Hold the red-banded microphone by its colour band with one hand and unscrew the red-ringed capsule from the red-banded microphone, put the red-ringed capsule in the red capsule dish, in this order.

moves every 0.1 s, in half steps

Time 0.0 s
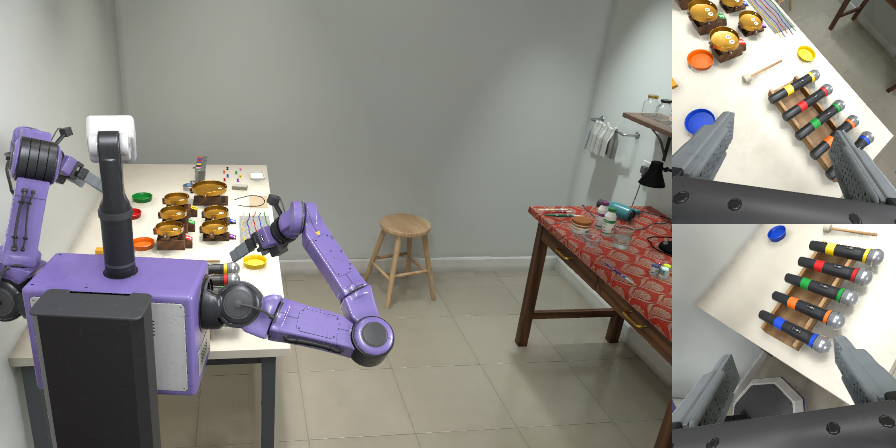C524 R453682610435566539562516577094e530693532 L338660661550568553579489440094e350609558

hold
B500500497
B500500491
B500500481
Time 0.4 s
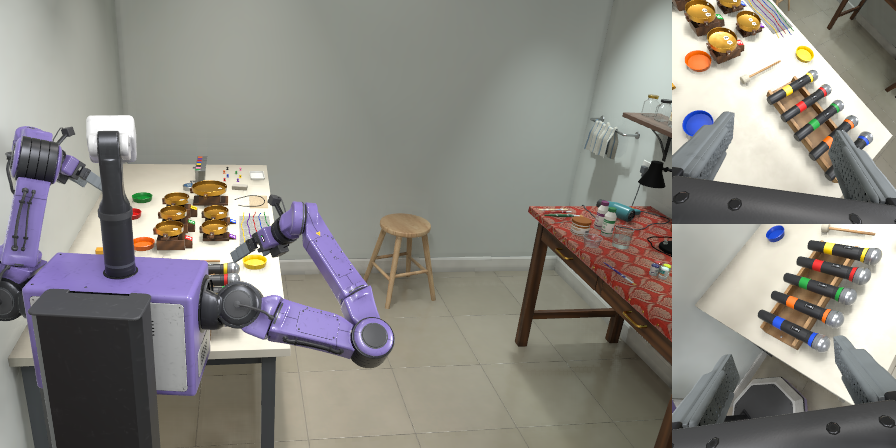C524 R454682609436566540564516576094e530693531 L340661661551568552578488439094e350609558

B500500471
L503500501 B500500461
R503500498 B500500452
L503500501 B500500445
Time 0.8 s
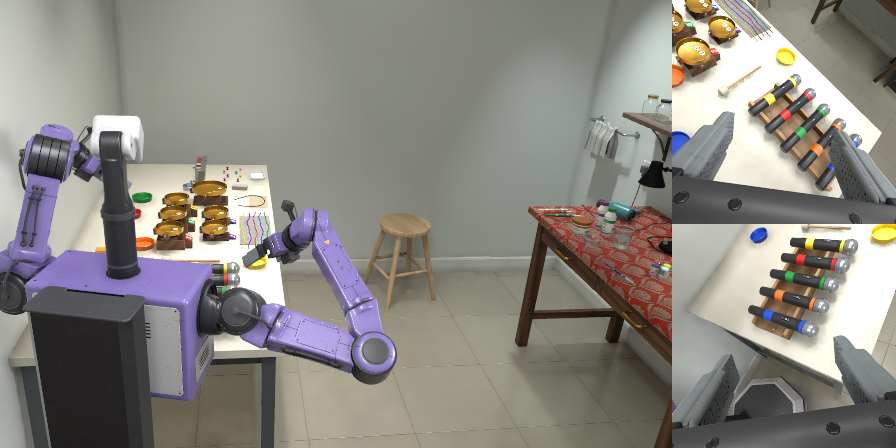C524 R464682601441566547572516567094e530693517 L358661667557568546570488430094e354609563

B500500438
B500500431
L502500499 B500500425
B500500422
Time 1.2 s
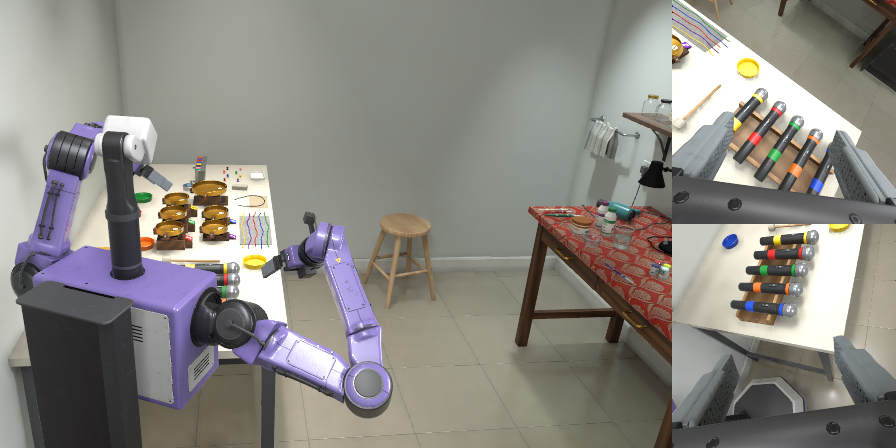C524 R479682586452566558584516551094e527693491 L388661672565568534555488417094e363609571

L502498499 B500500419
L502498499 B500500416
B500500415
B500500415
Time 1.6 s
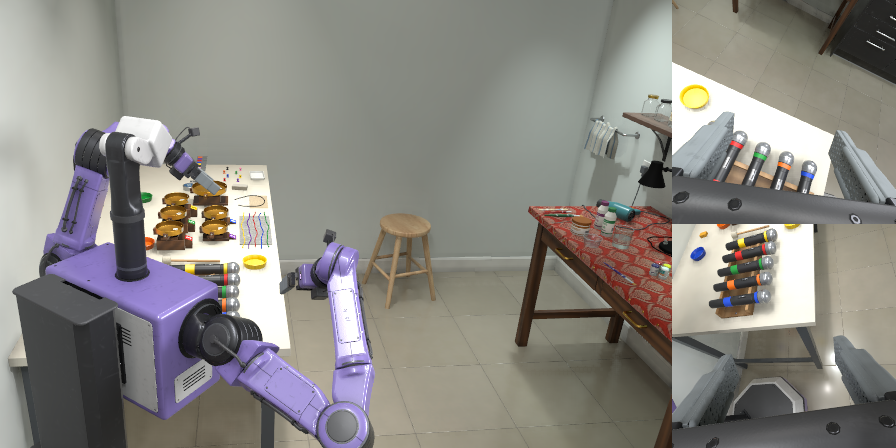C524 R493682564467566568594516530094e516693461 L425660670571568517533488406094e376609578

B500500416
B500500419
B500500423
B500500428
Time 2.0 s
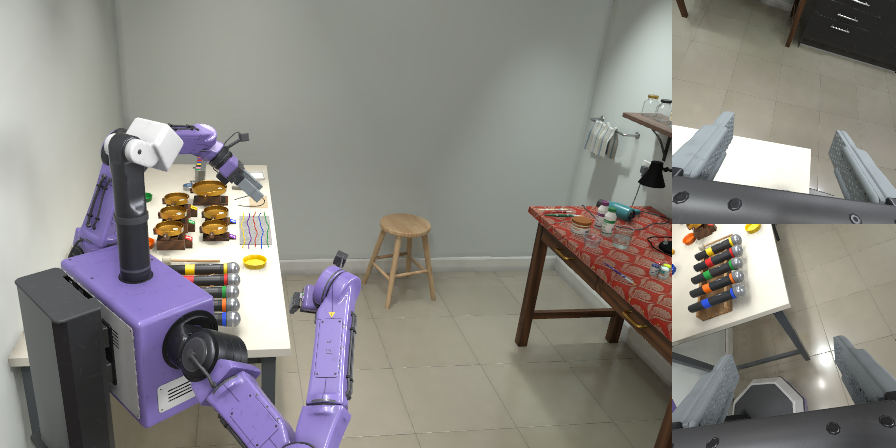C524 R500682541484566574598516507094e498693435 L459660659573568500511489401094e390609581

B500500433
L498500501 B500500440
B500500447
B500500455
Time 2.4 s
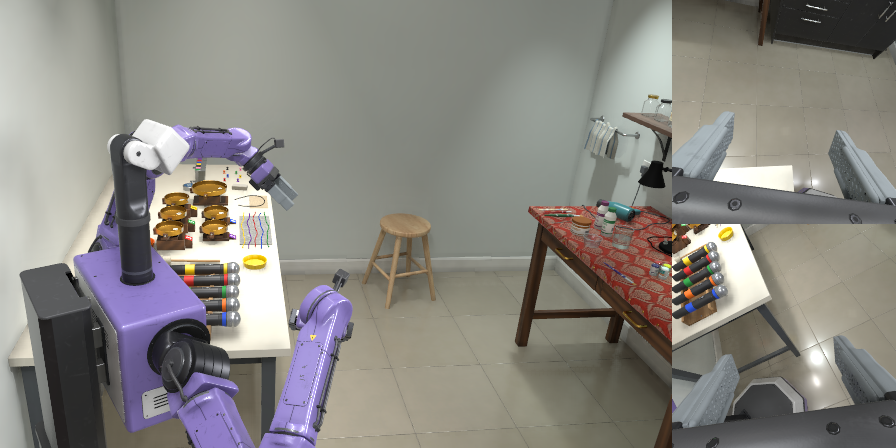C524 R502682523497566575598516490094e481693418 L481660647572568488494489401094e401609581

L497500502 B500500464
B500500474
R499500503 B500500484
L497500502 B501500492
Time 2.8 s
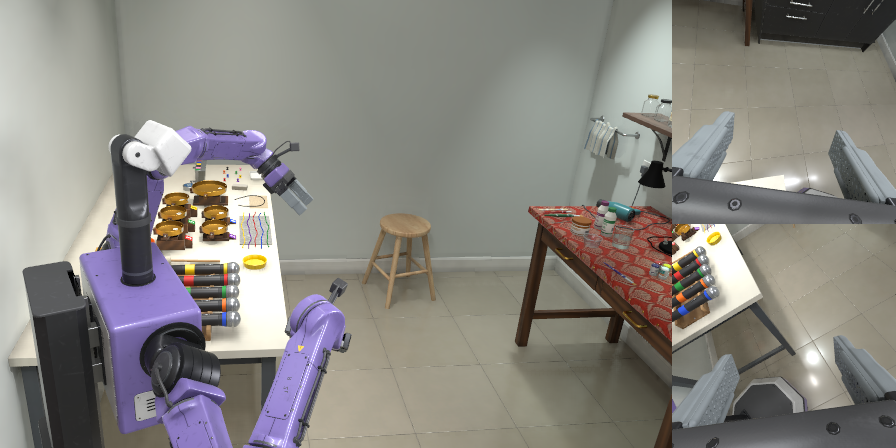C524 R502682516502566575597516484094e473693412 L490660641571568483487489401094e406609581

B507500492
B518500481
B532499465
L511506502 B544498451
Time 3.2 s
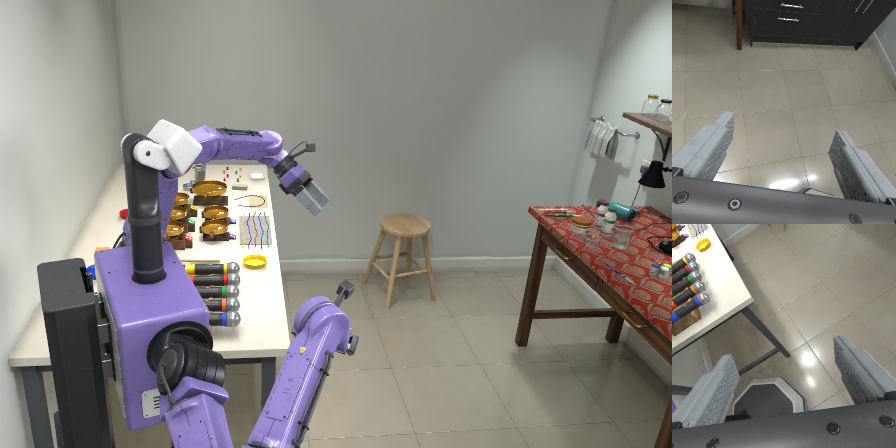C524 R508682513508566575596516477094e473693411 L504660639570568478480489403094e415609584

L514506500 B554497441
R506502498 B561497435
B565496431
B565496429
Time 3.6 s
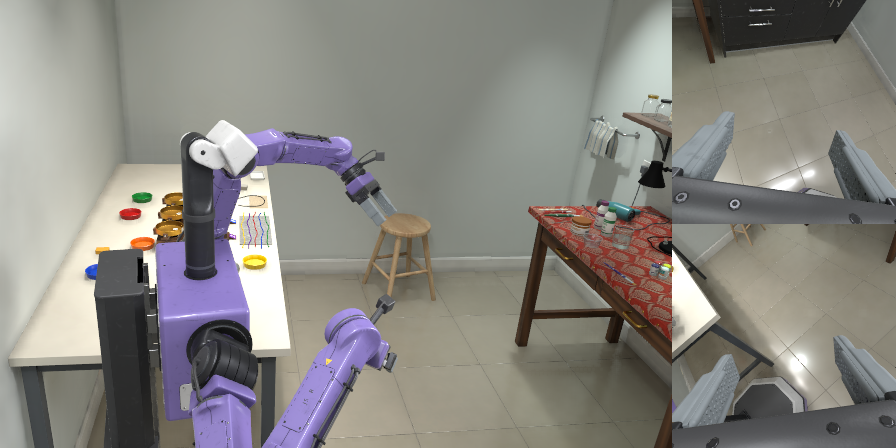C524 R529682503521566572590516459094e473693409 L550661627564568465462488408094e448609590

B562496432
B556497440
B548497449
B537498460
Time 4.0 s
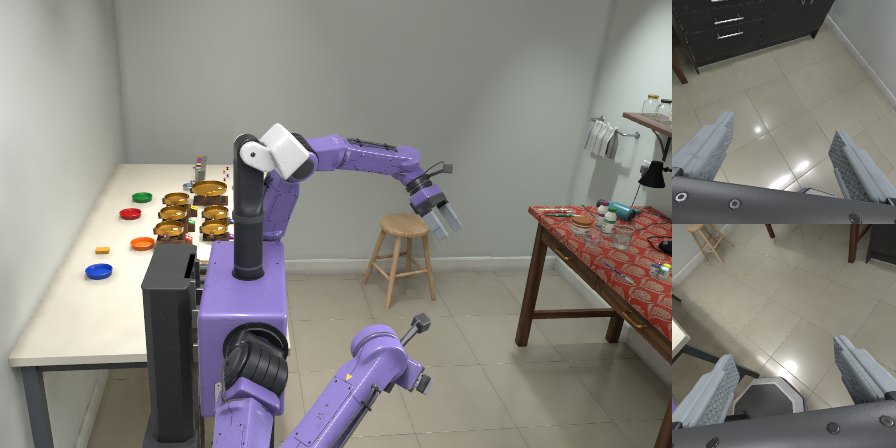C524 R545683490533566568581516444094e473693407 L586661608557568454447488416094e481609589

B524499475
R494498502 L492496503 B511499492
L490496507 B511500509
B523500526
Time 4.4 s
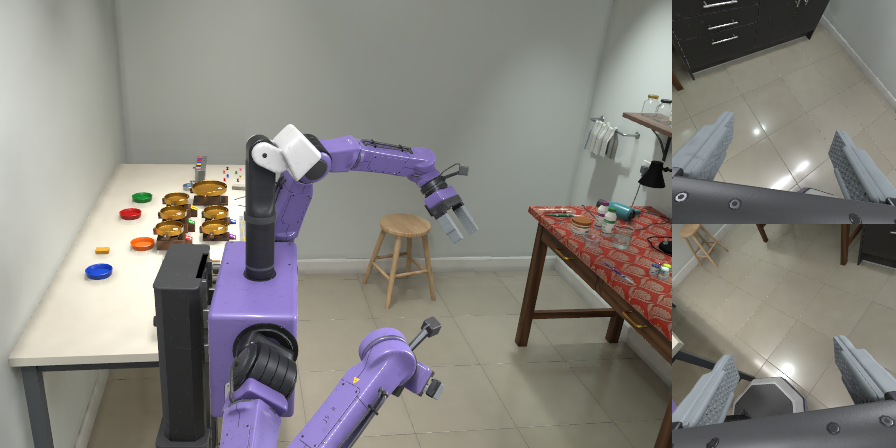C524 R549682489534565567581516443094e476693407 L591660607557568454446489417094e491609589

R505500504 B534501537
L518510505 B534501538
R515504504 B523500527
L493496500
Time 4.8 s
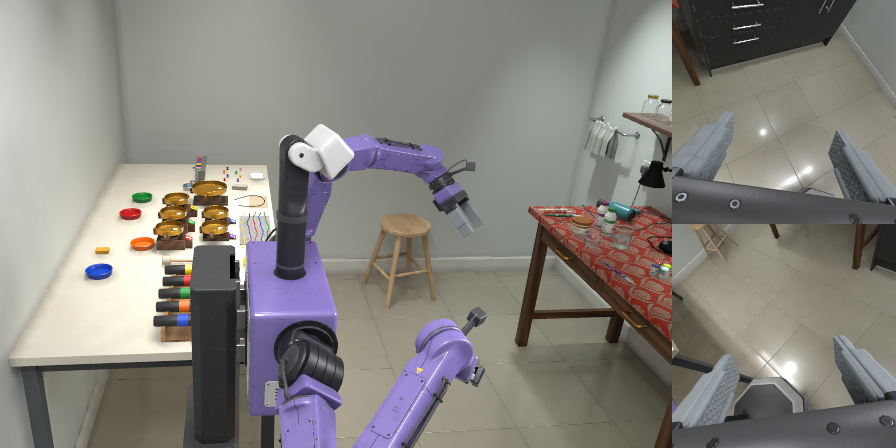C524 R569683500527566570585517451094e501693411 L601662622560569459454488412094e498609593

R478492495
B500500499
L497496495 B502500501
B504500503
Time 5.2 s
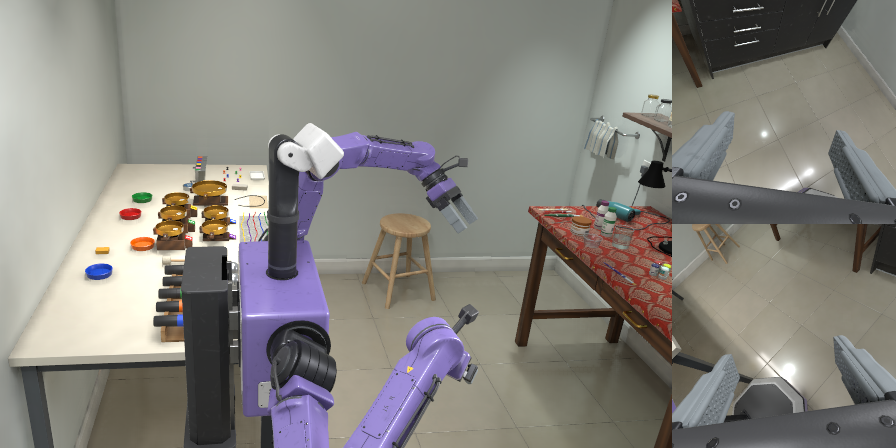C524 R566682499528565570586516451094e502693411 L597660621561568459454489412094e498609593

B505500505
B506500506
B507500507
B507500508
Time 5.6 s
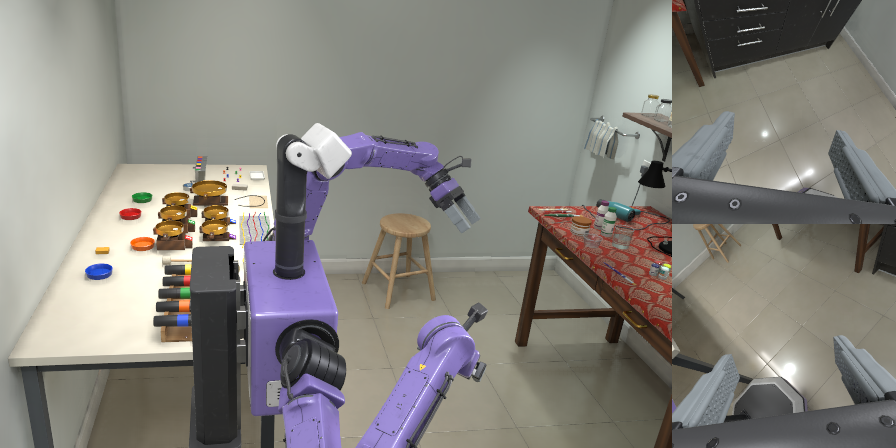C524 R569682501527566571587516453094e507693412 L598660624562568460455489411094e500609594

L503502501 B508500509
B509500510
B509500511
B509500511
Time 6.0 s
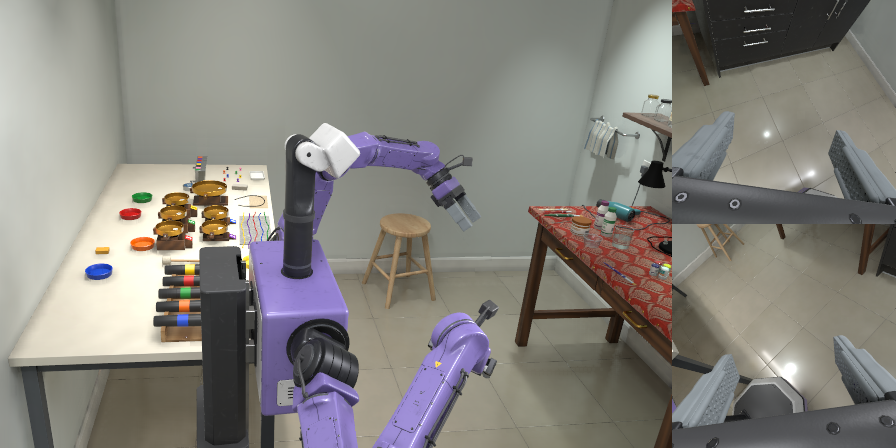C524 R575682505524566571588516455094e514693414 L600661628562568462458488410094e502609596

B510500511
B511500511
B511500512
B511500512
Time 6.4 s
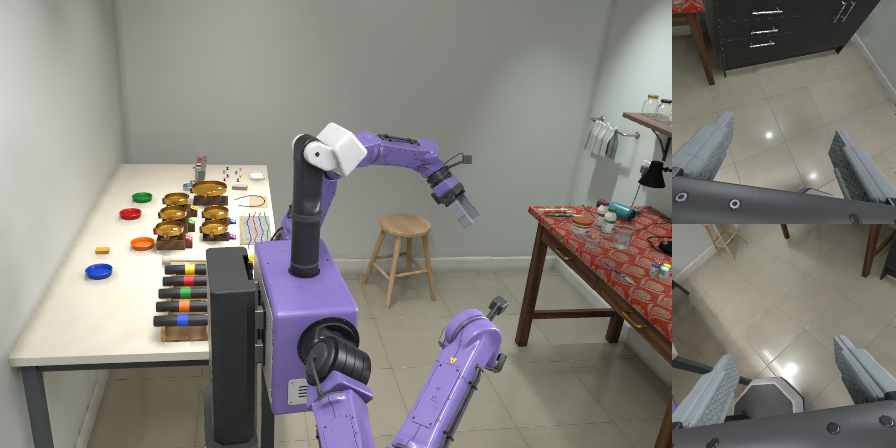C524 R580682509522566572589516458094e522693416 L602661633564568464461489409094e504609597

B511500513
B512500513
B512500512
B511500512
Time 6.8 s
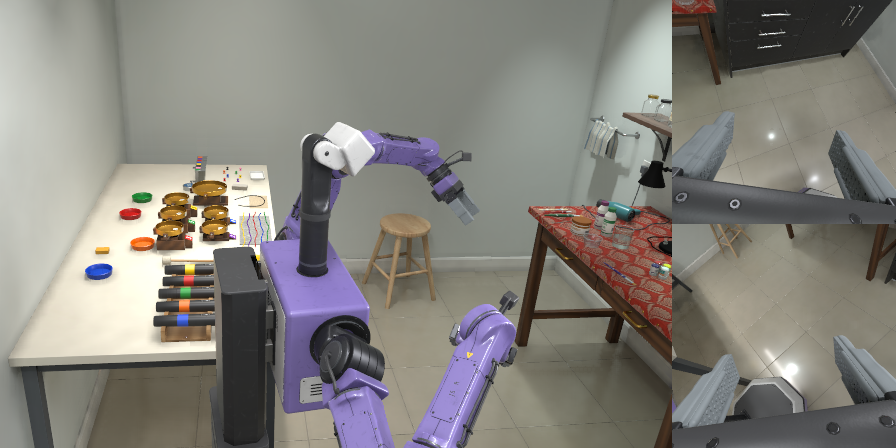C524 R586682514520566573591516461094e531693419 L603661639565568466464489407094e507609599

B510500512
B510500512
B511500511
B510500510
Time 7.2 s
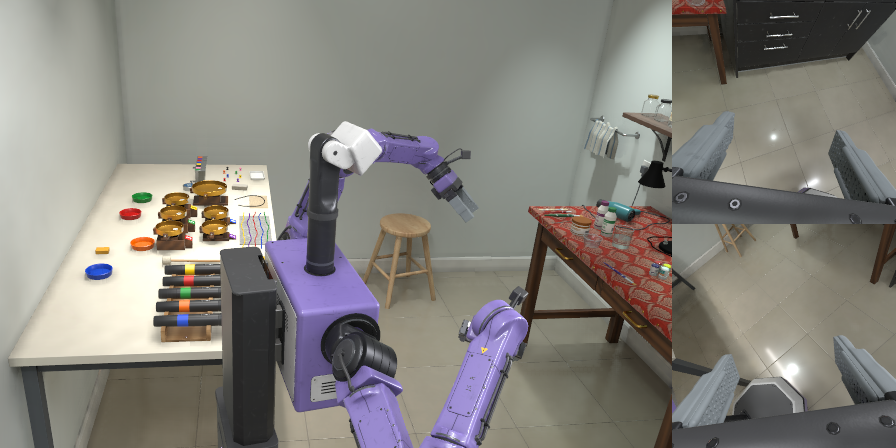C524 R590682518517566573592516464094e540693422 L603660643566568468467489406094e509609601

B509500510
B508500509
B508500508
B507500507
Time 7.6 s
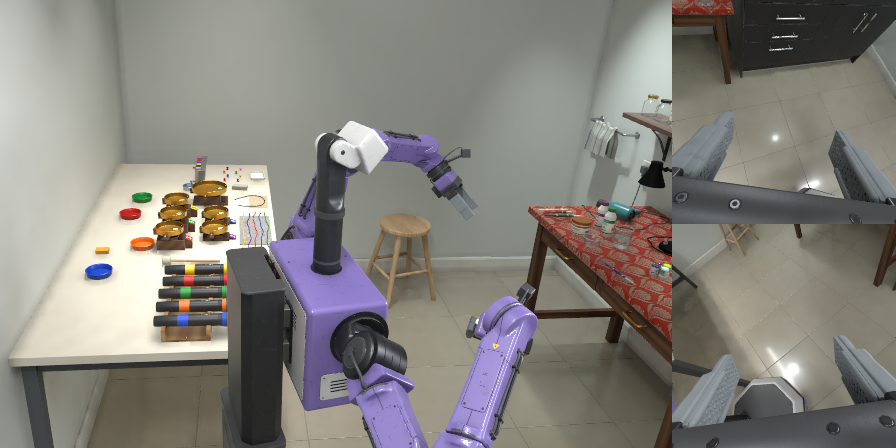C524 R594682522515566574593516467094e546693424 L604661648567568470470489405094e511609603

B507500507
B506500506
B505500505
B503500504
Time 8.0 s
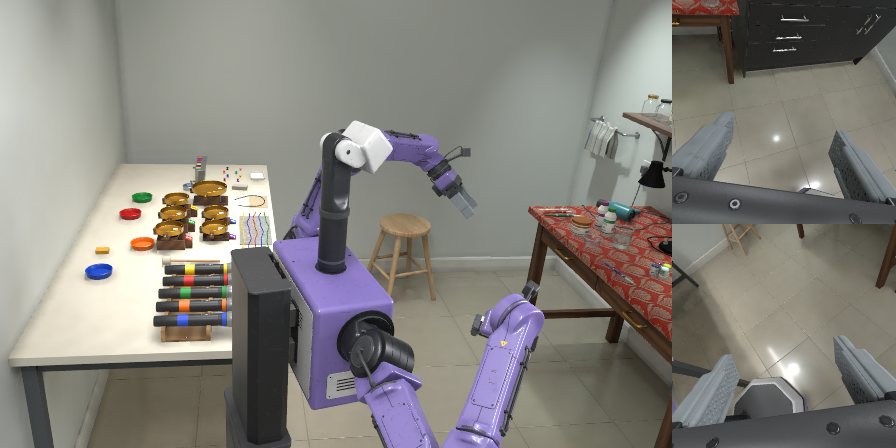C524 R597682525514566574593516468094e551693426 L605661650567568472471488405094e512609604

B502500503
B502500502
hold
hold
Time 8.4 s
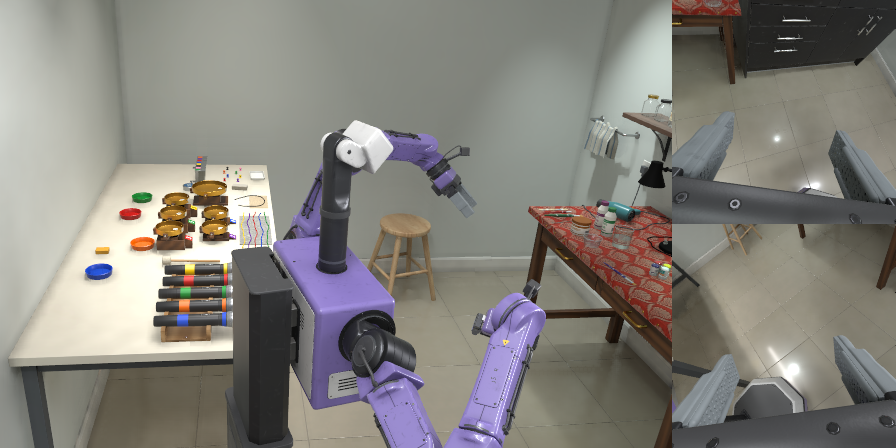C524 R598682526513566574594516469094e552693427 L605661651568568472472489405094e513609605

hold
hold
hold
hold
hold
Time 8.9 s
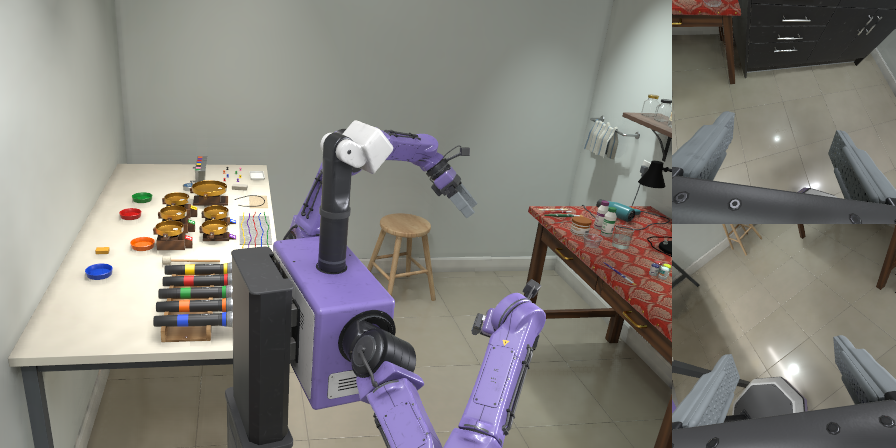C524 R598682526514566574594516469094e552693427 L605661651568568472472489405094e513609605

hold
hold
hold
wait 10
B508500493
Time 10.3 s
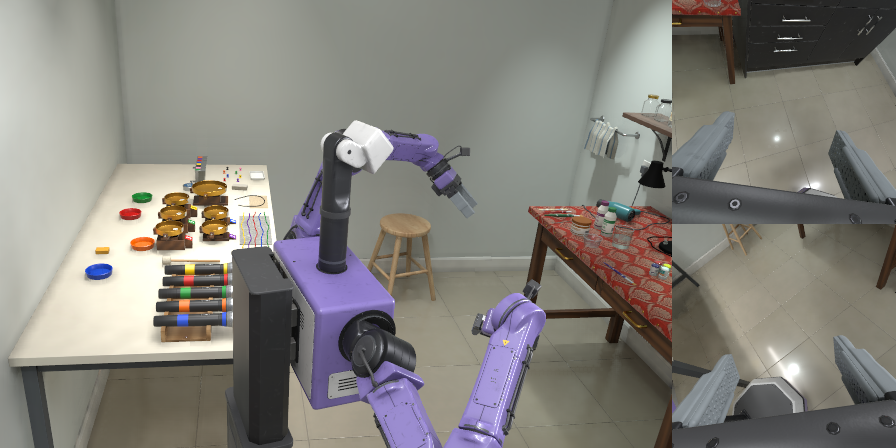C524 R598682526514566574594516469094e552693427 L605660651567568472472489405094e513609605

B519500481
B526499473
L507504503 B525499466
B524500468
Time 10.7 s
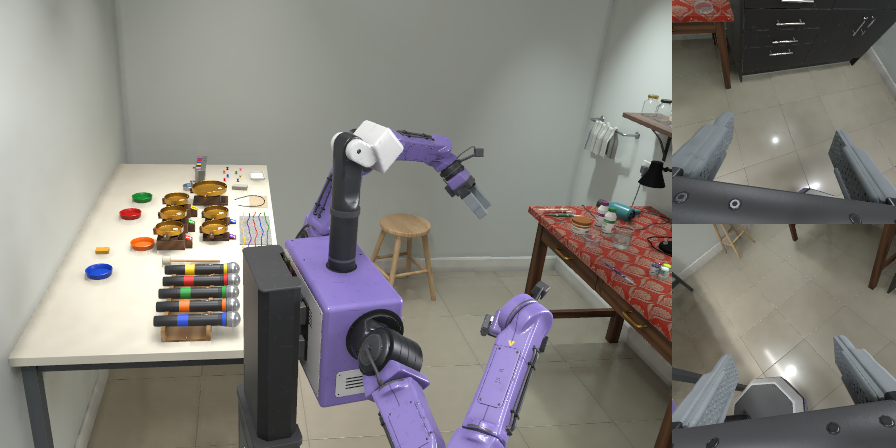C524 R603682523518566573592516464094e554693426 L617660648566568468467489406094e521609606

B521501499
L500500500 B527501524
B539502537
R502500511 L498504511 B548503546
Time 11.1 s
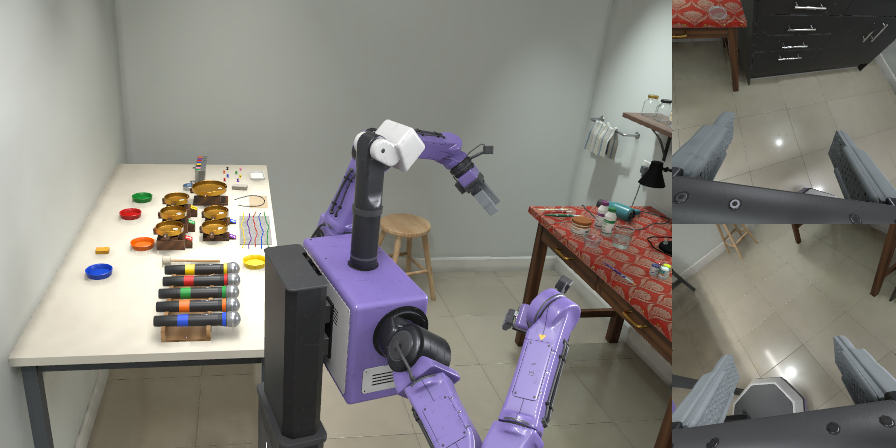C524 R618682534512565575594516470094e571693433 L623660660568568474474489404094e531609611

B554504550
B556504548
B553503543
B544503535
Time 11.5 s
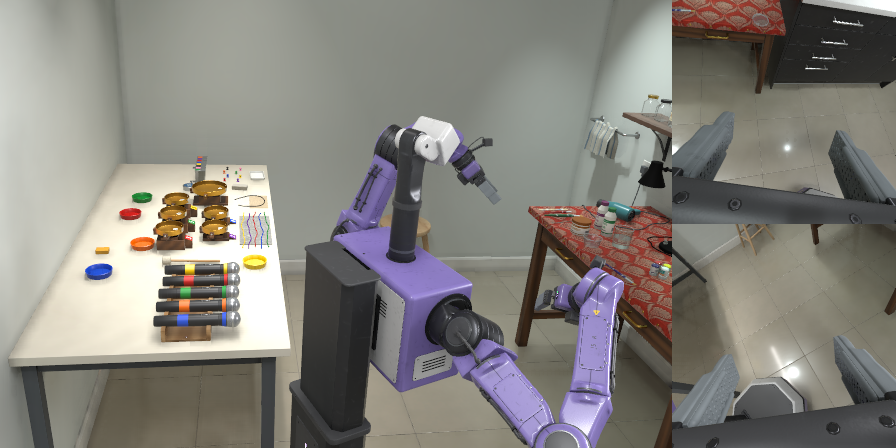C524 R642683560501566575597516484094e609693452 L629661685571568483487488401094e543609622

B530502525
B515501511
R492496491 L494494492 B505501502
B504501505
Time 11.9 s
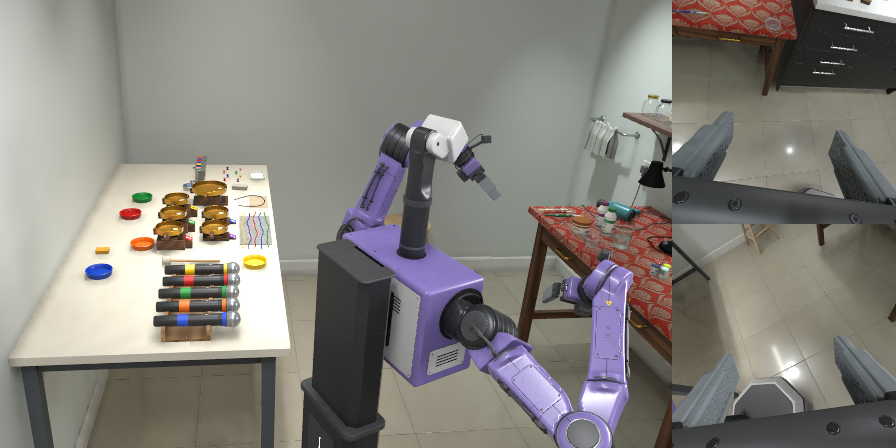C524 R647682566499566575598516487094e621693460 L630661690572568485491488401094e548609627

R497498495 B508501512
B513501518
B518502521
B522502524
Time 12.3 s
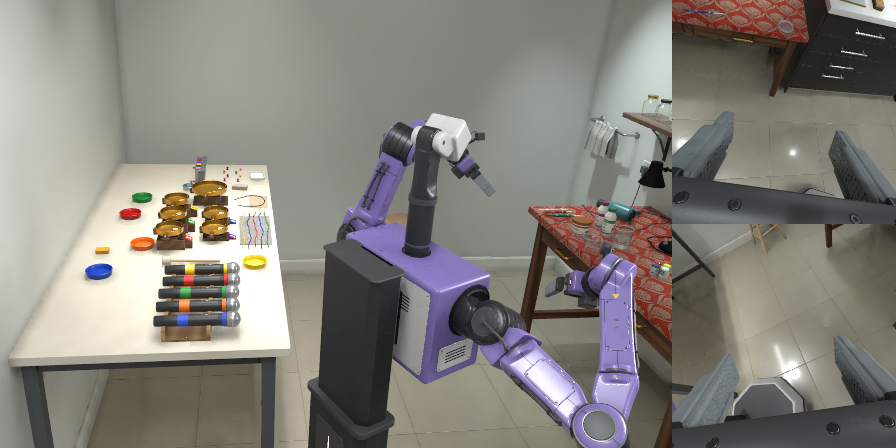C524 R652682576494566575598516494094e631693467 L626661699572568490497488401094e549609630

B526502526
B530502529
B534502533
L502504506 B538502537
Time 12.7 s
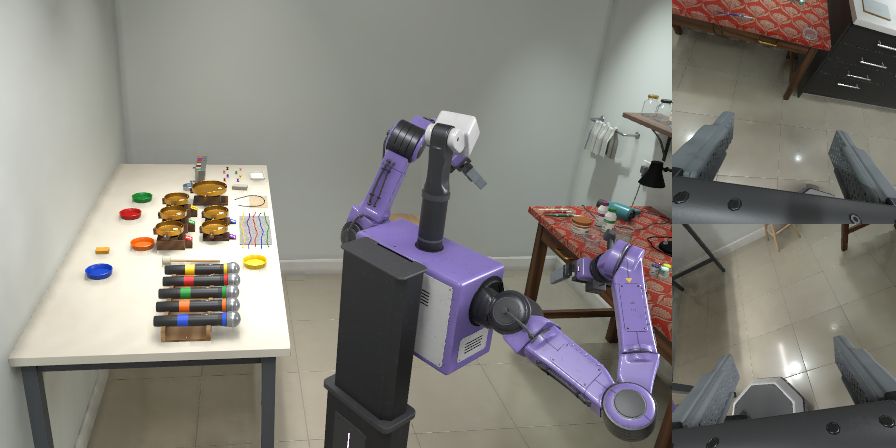C524 R660682596486566574599516505094e651693484 L622660715573568498508489401094e552609637

B541502542
B545502546
B548502550
R499500503 L498500501 B551502555
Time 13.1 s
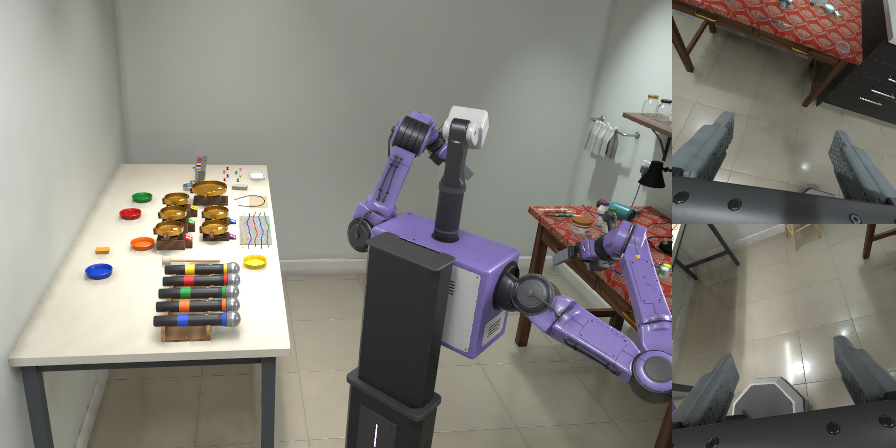C524 R670682625474566571597516520094e677693513 L613660737572568510524489403094e556609650

B554503560
B557503564
B560503567
L497500502 B562503570
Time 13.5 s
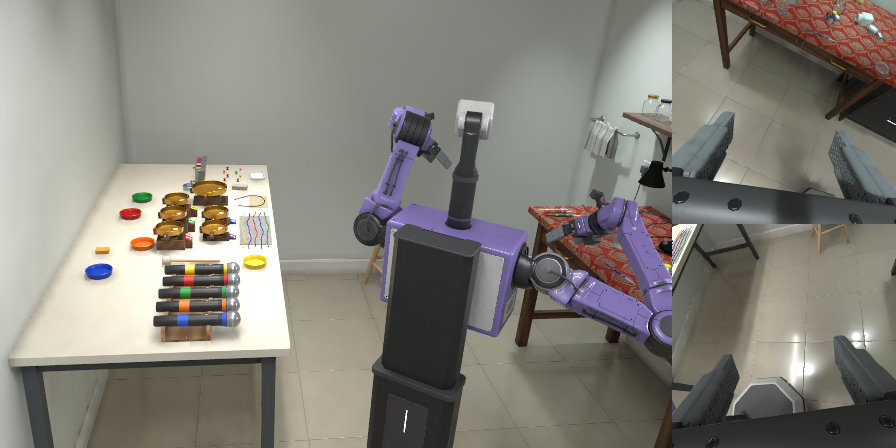C524 R675682665461566565591516539094e704693555 L597661763569568524542489410094e559609665

B565504575
B567504579
B568505581
B570505583
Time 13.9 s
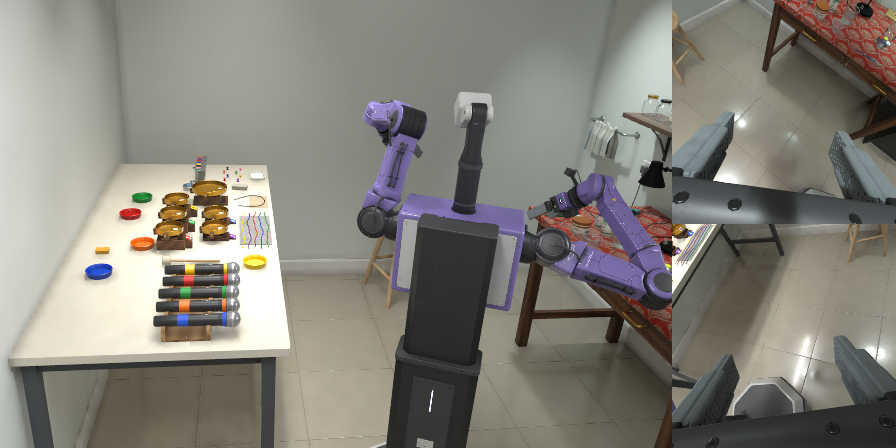C524 R671682711447566553579516559094e724693610 L571660789561568539562489423094e557609684

R496498501 B571505584
B573505585
B573506588
B574506590
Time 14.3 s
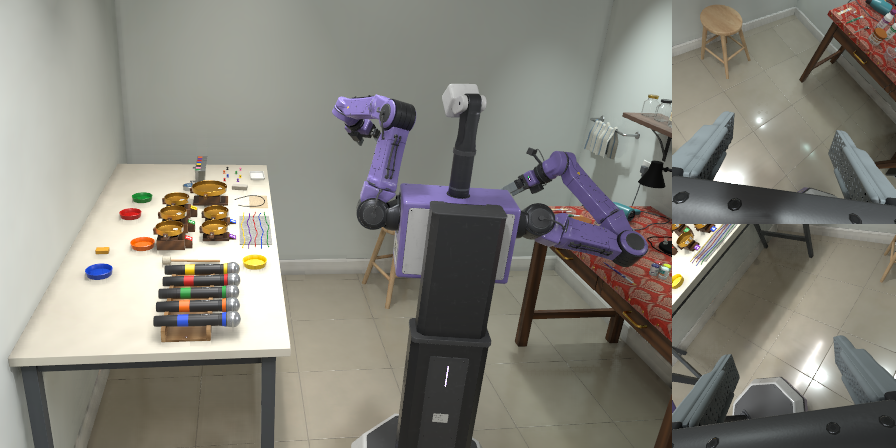C524 R654682759435566538562516577094e731693673 L538660808550568554580489441094e551609703

R496500501 B575506590
B575506589
B575507590
B574507589
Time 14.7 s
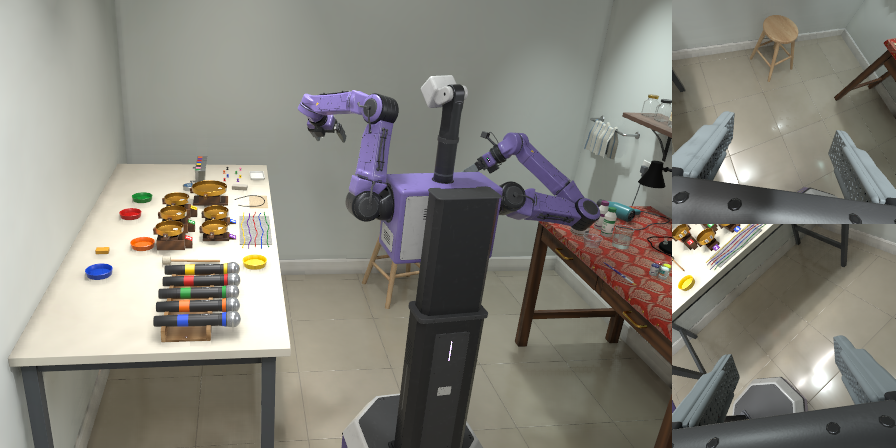C524 R624682801427566520539516591094e721693740 L500660819534568565593489464094e540609721

L496500498 B574507587
B573506585
B572506584
B571506583
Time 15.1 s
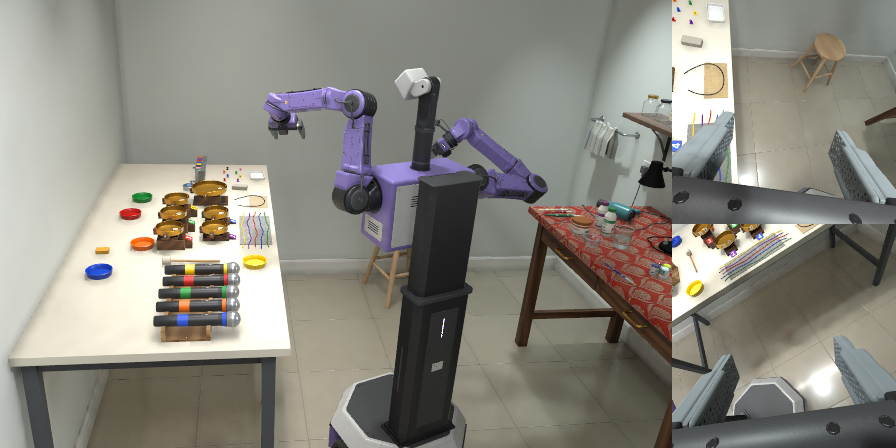C524 R585682834425566500515516598094e695693799 L461661819516568571599489489094e524609735

B570506581
B568506578
B565505576
B563505572
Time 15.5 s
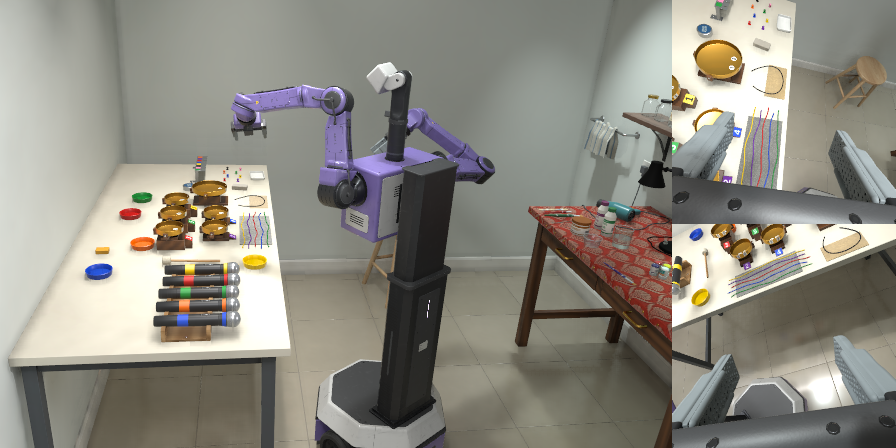C524 R543682854427566483491516598094e657693848 L425661810499568573599488512094e507609744

B561504569
B559504566
B556504563
B553503560
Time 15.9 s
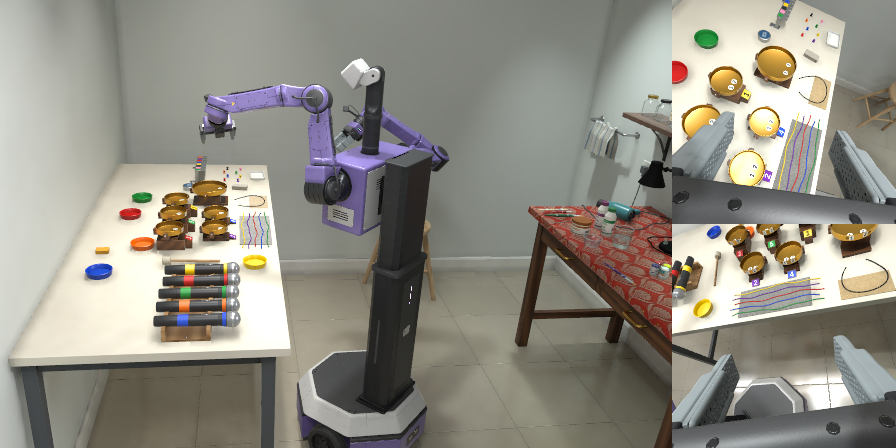C524 R504682864432566468471516594094e616693881 L398661796484568571594489532094e491609748

B549503555
R503498498 B546503551
B542502548
L502500499 B539502542
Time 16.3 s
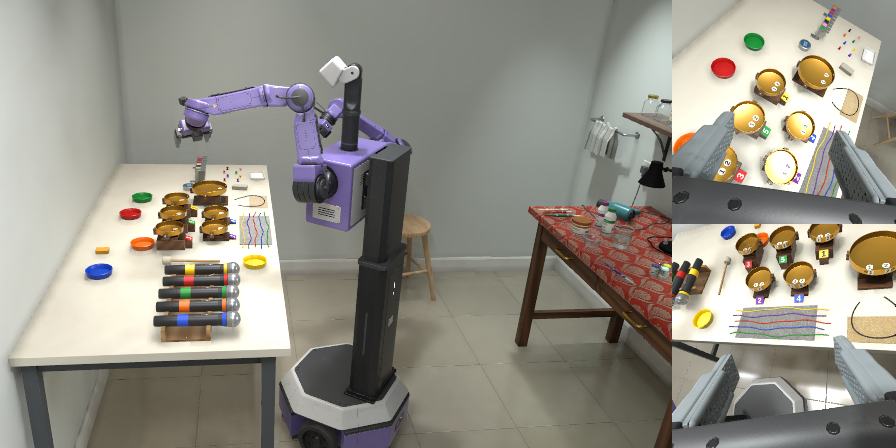C524 R473682865438566458457516589094e579693901 L378661782473568568588488547094e478609749

L501500502 B535502538
B532501534
B528501528
B524501524
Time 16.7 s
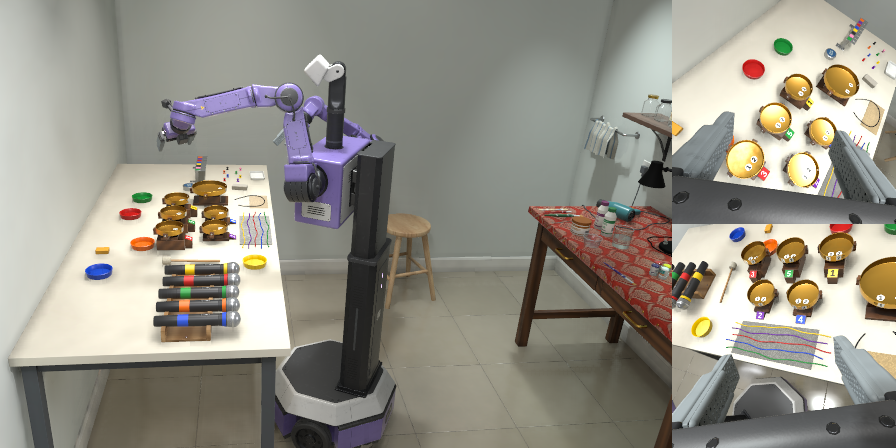C524 R451682863443566451447516584094e552693910 L366661770466568565582488556094e468609748

B519500520
B515500514
R506498501 L504498502 B511500511
B507500509
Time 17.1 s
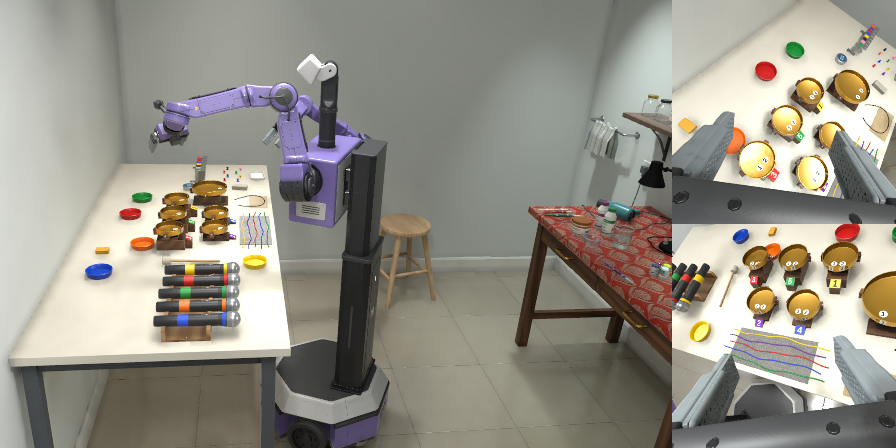C524 R443682862445566449444516581094e539693914 L361661766463568563580488559094e463609748

B503500506
B501500510
B501500521
R499500498 L501500497 B503500536
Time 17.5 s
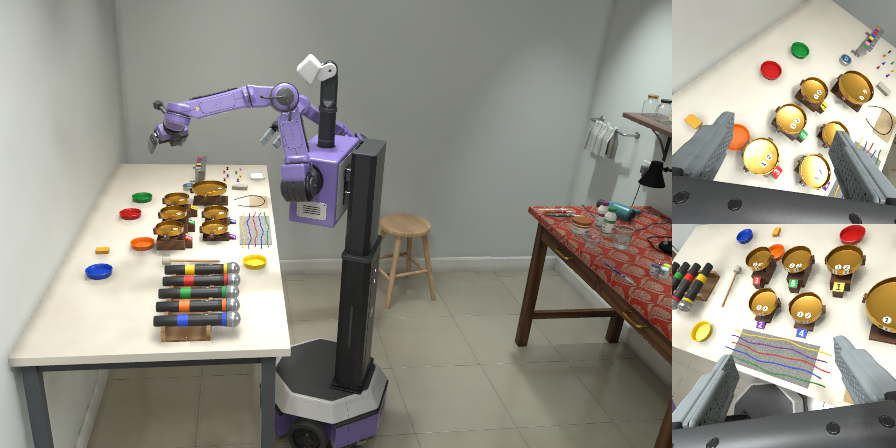C524 R440682860446565447441516579094e535693915 L362660761461568561577489562094e464609747

L498500494 B504500549
B505500559
R498500497 B506500567
L502500496 B507501573
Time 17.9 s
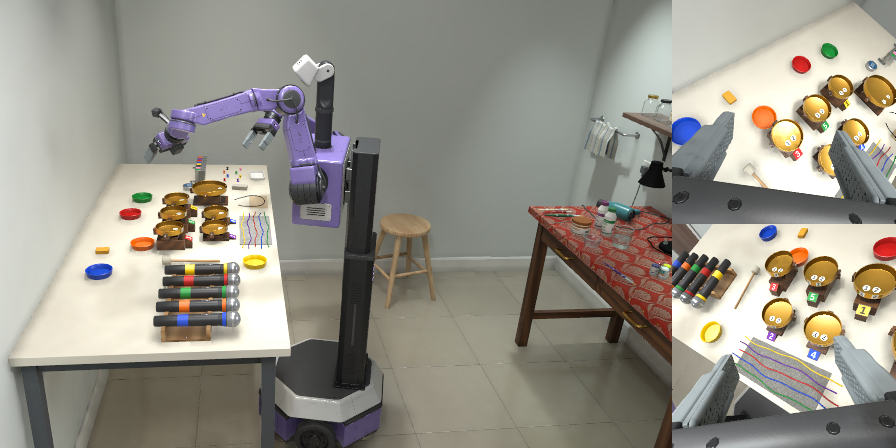C524 R424682846457566438428516567094e511693917 L366660735450568554565489575094e468609740

R501500497 B507501577
B507501577
B506501575
B506501571
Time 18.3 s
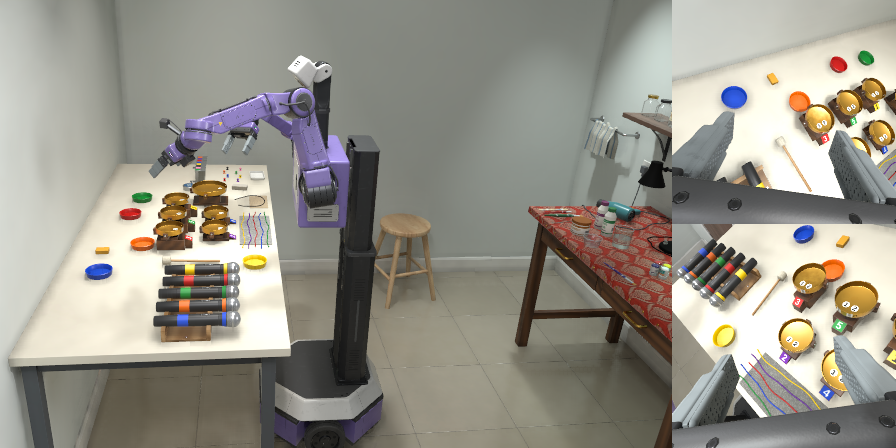C524 R410682825472566430415516550094e478693914 L377661704440568541547488587094e476609732

B505501564
L501498502 B504501554
B503500542
L499498503 B502500529
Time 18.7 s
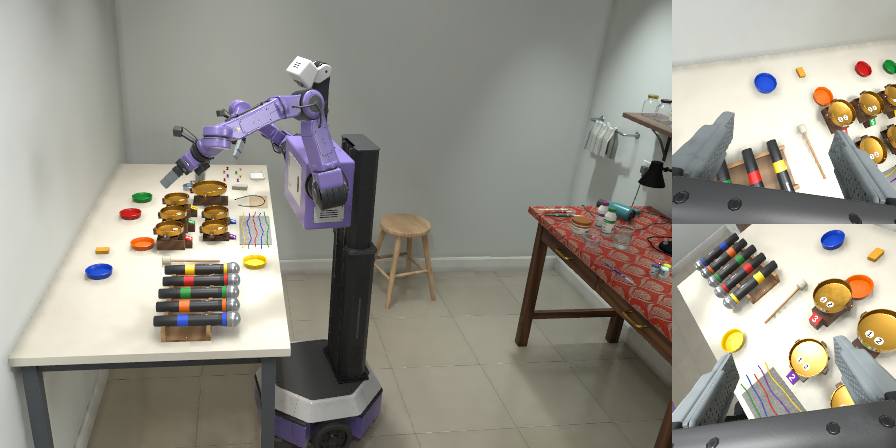C524 R403682810482566427408516537094e456693908 L389661686434568532534488593094e483609727

R501500504 B501500515
L498498504
hold
hold
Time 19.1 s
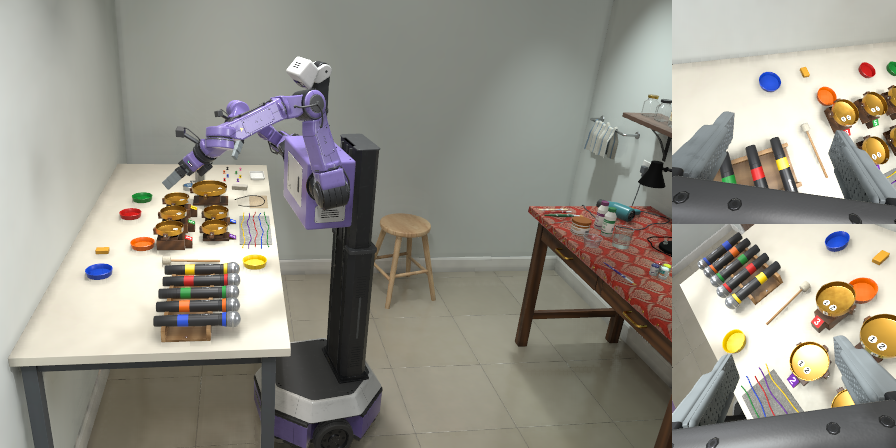C524 R403682809483566426408516536094e452693906 L390660684434568531532489594094e484609726

hold
hold
hold
L496506501
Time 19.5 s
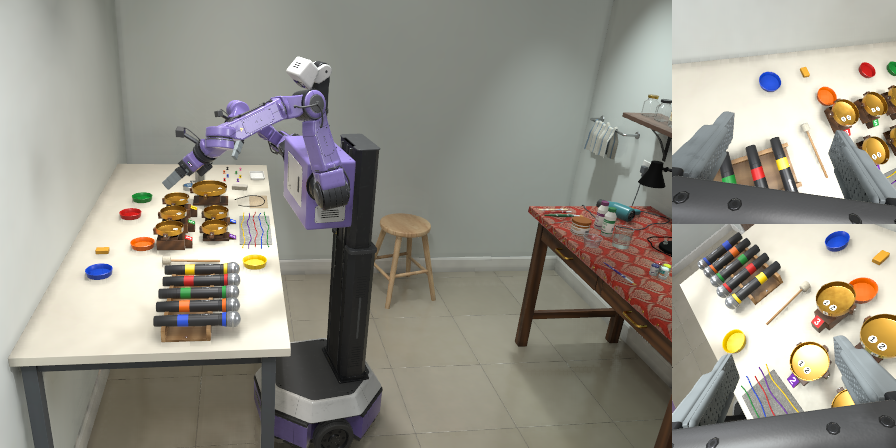C524 R403682809483566426408516536094e452693906 L390660684434568531532489594094e484609727

L488518503501500502500
L476536504503500501500e490502478
L464558507506500501500e485504462
L452578510507500503500e480506448
